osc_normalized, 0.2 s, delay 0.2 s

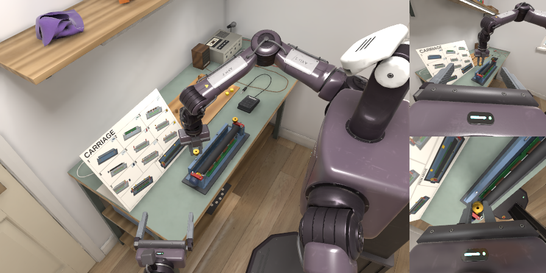R 545 -88 141, 0 0 -100, -80 -60 0, 24. L 443 277 334, 36 -93 -10, -93 -36 1, 110. Base. Camera 182 539 1032, 30 -59 -75, -92 -40 -5

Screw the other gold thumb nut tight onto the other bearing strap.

[-0.013, 0.098, -0.043, -0.001, 0.002, 0.090, 1.00, 0.000, 0.003, -0.001, 0.000, 0.000, 0.000, -1.00, 0.000, 0.000, 0.000]
